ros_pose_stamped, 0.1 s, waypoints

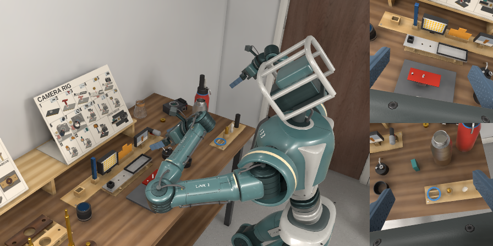R 389 -399 355, 64 0 -77, 0 -100 1, 110. L 470 123 300, 78 0 -63, 0 -100 0, 110. Base. Camera -138 1141 1120, 38 -75 -53, -87 -48 5
right_pose: {position: {x: 0.3891, y: -0.3994, z: 0.3546}, orientation: {x: 0.941, y: 0.001, z: 0.340, w: 0.003}}
right_gripper: {position: 0.1100}
left_pose: {position: {x: 0.4699, y: 0.1234, z: 0.3003}, orientation: {x: -0.902, y: -0.002, z: -0.431, w: 0.001}}
left_gripper: {position: 0.1100}
base: {forward: 0.0000, left: 0.0000, turn_left: 0.000}

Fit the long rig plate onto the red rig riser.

right_pose: {position: {x: 0.3896, y: -0.3986, z: 0.3544}, orientation: {x: 0.940, y: 0.003, z: 0.342, w: 0.000}}
left_pose: {position: {x: 0.4703, y: 0.1234, z: 0.2994}, orientation: {x: -0.903, y: 0.002, z: -0.430, w: 0.001}}
base: {forward: 0.0221, left: -0.0513, turn_left: 0.162}
